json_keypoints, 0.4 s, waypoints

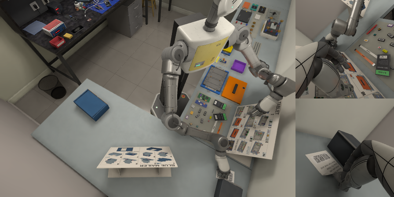R 758 -166 17, 32 -11 -94, 89 -31 34, 0, tips 19 44 120, 19 61 120, 7 47 77, -11 43 69. L 520 181 203, -2 1 -100, -37 93 1, 38, tips 14 -24 134, 26 -77 136, 7 -77 135, -11 -43 72. Base. Camera 594 -621 1092, -44 20 -87, 41 91 0
{"right": {"points": [719.6, -152.8, 129.3, 749.6, -163.0, 13.2, 767.3, -169.3, 20.0], "thumb": [18.7, 43.6, 119.8], "index": [19.4, 61.3, 120.5], "middle": [7.2, 46.7, 77.2], "ring": [-10.9, 43.5, 69.2]}, "left": {"points": [522.8, 180.2, 323.0, 509.5, 207.8, 203.4, 530.9, 154.3, 202.6], "thumb": [14.2, -23.5, 133.6], "index": [25.5, -77.4, 135.6], "middle": [7.1, -77.3, 135.2], "ring": [-10.6, -43.4, 71.9]}, "base": [0.0, 0.0, 0.000]}

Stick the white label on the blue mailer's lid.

{"right": {"points": [720.6, -151.4, 128.1, 746.4, -160.5, 10.9, 764.4, -166.8, 17.0], "thumb": [19.2, 45.7, 122.0], "index": [18.4, 67.4, 124.0], "middle": [7.1, 46.8, 80.7], "ring": [-10.9, 43.5, 71.3]}, "left": {"points": [523.1, 180.2, 322.8, 509.7, 208.1, 203.2, 531.3, 154.1, 202.4], "thumb": [14.3, -23.4, 133.6], "index": [25.5, -77.5, 135.6], "middle": [7.1, -77.4, 135.3], "ring": [-10.6, -43.4, 72.2]}, "base": [-0.1, 0.0, 0.000]}
